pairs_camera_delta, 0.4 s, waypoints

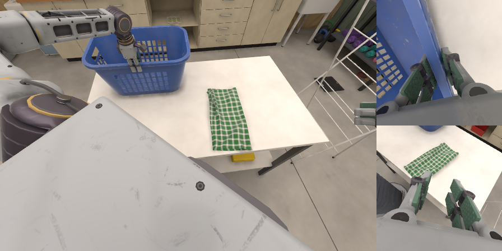R 537 -37 452, -49 -11 87, 81 -41 41, 40. L -270 -307 779, -2 39 92, 9 92 -38, 21. Camera 747, 0 -53 -85

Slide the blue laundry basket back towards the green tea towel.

R: position x=+0 y=+0 z=+0 | L: position x=+86 y=+47 z=-31 rotation rx=-0.1 ry=+4.6 rz=+6.4 grip=-4
